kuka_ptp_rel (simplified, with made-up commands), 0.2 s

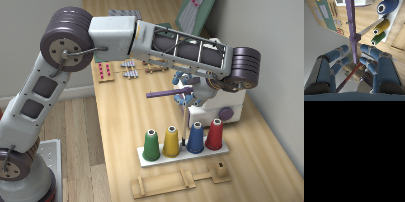R joints 13 26 81 34 103 72, 806 27 306, -33 64 -70, -5 -75 -66, 28, tips 18 -22 147, 18 22 146, -18 22 147, -18 -22 146. Torso joints 312. Camera 560 -707 944, 16 73 -66, 98 -21 -1

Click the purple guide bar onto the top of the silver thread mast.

PTP_REL {A1 -3.06, A2 -1.38, A3 -1.93, A4 -6.11, A5 -1.52, A6 3.99}
